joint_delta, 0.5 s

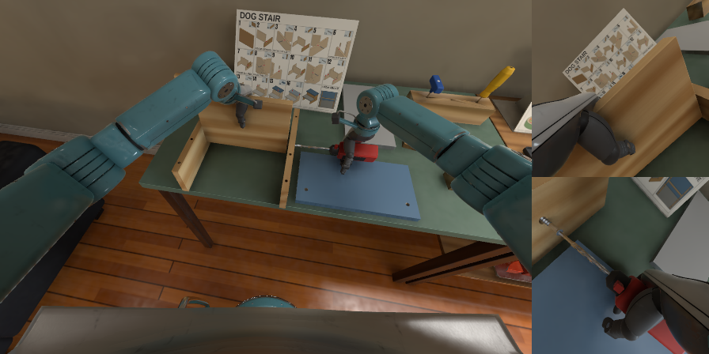R joints 67 27 -66 57 63 -85 39, 533 -235 827, -61 12 -78, 76 -19 -62, 0, tips 20 22 123, 20 40 108, 6 30 86. L joints 67 16 -59 76 32 -71 39, 631 70 936, 3 -1 -100, -98 19 -3, 11, tips 14 -22 124, 21 -48 125, 4 -49 125. Torso joints 323. Base. Camera 134 1 1366, 56 1 -83, 2 -100 0

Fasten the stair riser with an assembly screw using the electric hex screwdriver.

R504490497494498495503500t504526496i500491495m500496487 L502495499501502496500489t502455479i496529482m502516490
